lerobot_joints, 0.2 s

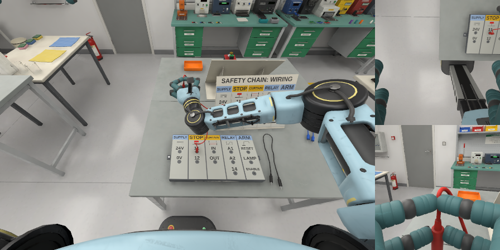R joints 90 19 -115 101 -14 -71 -153, 616 21 1179, 97 24 0, 24 -97 -1, 0, tips 19 -6 109, 19 7 108, -19 12 109, -19 -11 108. L joints 153 23 -138 52 -39 115 -74, 470 272 1467, 0 0 -100, 0 -100 0, 112, tips 19 66 131, 19 -66 131, -19 -66 131, -19 66 131. Torso joints 830. Base. Head 0 53. Camera 129 1 1522, 60 0 -80, 0 -100 0
{"right_j1.pos": 90.1, "right_j2.pos": 19.4, "right_j3.pos": -114.9, "right_j4.pos": 101.3, "right_j5.pos": -14.4, "right_j6.pos": -71.3, "right_j7.pos": -153.5, "right_grip.pos": 0, "right_thumb_x.pos": 18.6, "right_thumb_y.pos": -6.3, "right_thumb_z.pos": 109.0, "right_index_x.pos": 18.6, "right_index_y.pos": 6.5, "right_index_z.pos": 107.9, "right_middle_x.pos": -18.6, "right_middle_y.pos": 11.6, "right_middle_z.pos": 108.8, "right_ring_x.pos": -18.6, "right_ring_y.pos": -11.5, "right_ring_z.pos": 108.2, "left_j1.pos": 153.3, "left_j2.pos": 23.4, "left_j3.pos": -137.6, "left_j4.pos": 52.4, "left_j5.pos": -38.6, "left_j6.pos": 115.2, "left_j7.pos": -74.1, "left_grip.pos": 100, "left_thumb_x.pos": 18.6, "left_thumb_y.pos": 66.1, "left_thumb_z.pos": 131.0, "left_index_x.pos": 18.6, "left_index_y.pos": -66.1, "left_index_z.pos": 131.0, "left_middle_x.pos": -18.6, "left_middle_y.pos": -66.1, "left_middle_z.pos": 131.0, "left_ring_x.pos": -18.6, "left_ring_y.pos": 66.1, "left_ring_z.pos": 131.0, "t1.pos": 829.6, "forward.pos": 0.0, "left.pos": 0.0, "turn_left.pos": 0.0, "pan.pos": 0.1, "tilt.pos": 52.7}

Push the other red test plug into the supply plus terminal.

{"right_j1.pos": 83.8, "right_j2.pos": 13.9, "right_j3.pos": -117.4, "right_j4.pos": 89.5, "right_j5.pos": -20.1, "right_j6.pos": -67.6, "right_j7.pos": -148.1, "right_grip.pos": 0, "right_thumb_x.pos": 18.6, "right_thumb_y.pos": 0.7, "right_thumb_z.pos": 103.5, "right_index_x.pos": 18.6, "right_index_y.pos": -2.7, "right_index_z.pos": 101.3, "right_middle_x.pos": -18.6, "right_middle_y.pos": 1.7, "right_middle_z.pos": 101.8, "right_ring_x.pos": -18.6, "right_ring_y.pos": -1.8, "right_ring_z.pos": 101.4, "left_j1.pos": 153.5, "left_j2.pos": 23.5, "left_j3.pos": -137.6, "left_j4.pos": 52.6, "left_j5.pos": -38.6, "left_j6.pos": 115.2, "left_j7.pos": -74.0, "left_grip.pos": 100, "left_thumb_x.pos": 18.6, "left_thumb_y.pos": 66.1, "left_thumb_z.pos": 131.0, "left_index_x.pos": 18.6, "left_index_y.pos": -66.1, "left_index_z.pos": 131.0, "left_middle_x.pos": -18.6, "left_middle_y.pos": -66.1, "left_middle_z.pos": 131.0, "left_ring_x.pos": -18.6, "left_ring_y.pos": 66.1, "left_ring_z.pos": 131.0, "t1.pos": 829.7, "forward.pos": -0.1, "left.pos": 0.0, "turn_left.pos": 0.0, "pan.pos": 0.1, "tilt.pos": 52.6}
